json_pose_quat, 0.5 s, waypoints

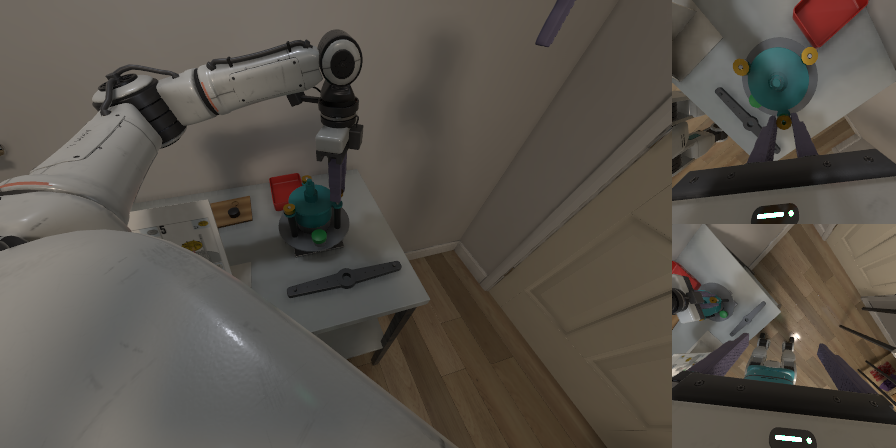R 439 -31 1335, 0 0 -100, 0 -100 0, 128. L 474 277 1021, 0 0 -100, 94 33 1, 27. Base. Head 35 48. Camera 135 45 1363, 55 38 -74, 57 -82 0
{"right": {"position": [0.439, -0.031, 1.335], "rotation": [0.000, -1.000, 0.000, 0.000], "gripper": 0.128}, "left": {"position": [0.474, 0.277, 1.021], "rotation": [0.001, 0.577, 0.817, 0.003], "gripper": 0.027}, "base": [0.000, 0.000, 0.000], "head": [0.610, 0.838]}

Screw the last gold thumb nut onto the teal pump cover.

{"left": {"position": [0.474, 0.277, 1.005], "rotation": [0.001, 0.584, 0.812, 0.003], "gripper": 0.014}, "head": [0.609, 0.837]}
